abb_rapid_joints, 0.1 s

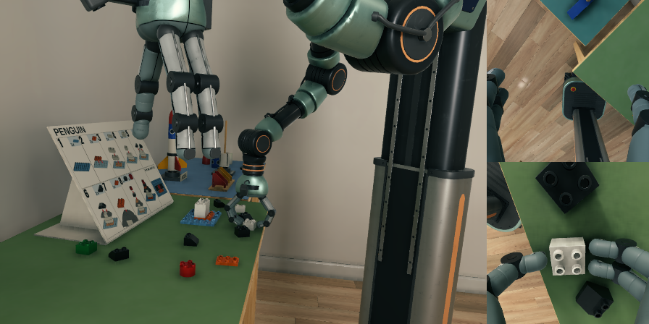R joints -44 20 102 17 -57 52, 133 -334 6, 0 0 -100, 67 -74 0, 39, tips 0 -29 129, 12 28 130, -12 28 130. L joints 39 -6 76 -6 -115 92, 593 189 315, 0 0 -100, 0 -100 0, 126, tips 0 75 145, 12 -74 147, -12 -74 147. Torso joints 863. Base. Camera 739 558 349, -53 -83 -15, -84 53 6
T_ROB_R: MoveAbsJ [-44.2,19.8,102.0,16.9,-56.9,52.4], vmax, fine, tool0;
T_ROB_R: g_MoveTo 39.3;
T_ROB_R: Set_thumb [0.0,-28.8,129.3];
T_ROB_R: Set_index [11.5,27.7,130.2];
T_ROB_R: Set_middle [-11.5,27.5,130.2];
T_ROB_L: MoveAbsJ [38.9,-6.4,75.9,-5.5,-115.0,91.7], vmax, fine, tool0;
T_ROB_L: g_MoveTo 126.1;
T_ROB_L: Set_thumb [0.0,75.2,145.4];
T_ROB_L: Set_index [11.5,-74.1,146.5];
T_ROB_L: Set_middle [-11.5,-74.1,146.5];
Set_torso [863.4];
Set_base [0.0,0.0,0.0];

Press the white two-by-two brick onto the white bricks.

T_ROB_R: g_MoveTo 29.6;
T_ROB_R: Set_thumb [0.0,-22.8,129.3];
T_ROB_R: Set_index [11.5,23.7,130.2];
T_ROB_R: Set_middle [-11.5,22.5,130.2];
T_ROB_L: MoveAbsJ [38.9,-6.4,75.9,-5.5,-114.9,91.7], vmax, fine, tool0;
